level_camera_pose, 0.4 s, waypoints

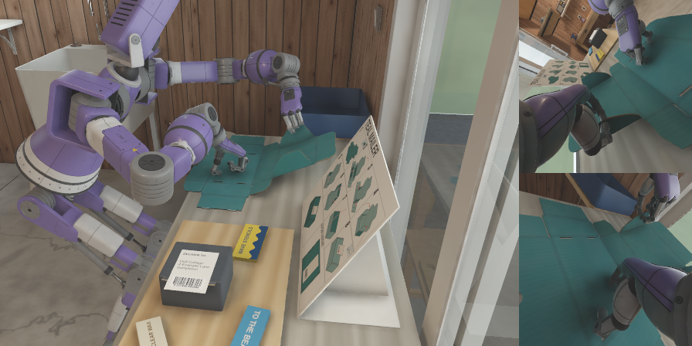R -89 644 1204, -10 99 -5, 88 11 46, 29, tips 16 16 107, 16 77 107, 6 44 74, -10 40 66. L 119 553 1325, 31 95 -5, 15 0 99, 0, tips 17 -38 106, 20 -51 108, 7 -45 62, -10 -42 56. Base. Camera 646, 0 47 88, 100 -1 0
R478661551490599495588511546029t500500500i500500500m500500500r500500500 L530638581531595495515500599000t500500500i500500500m500500500r500500500 B500500500

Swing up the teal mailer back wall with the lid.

R478663551488599494588514545035i498511505r500500501 L532640581531595495515500599000t502493495i502508495r500499500
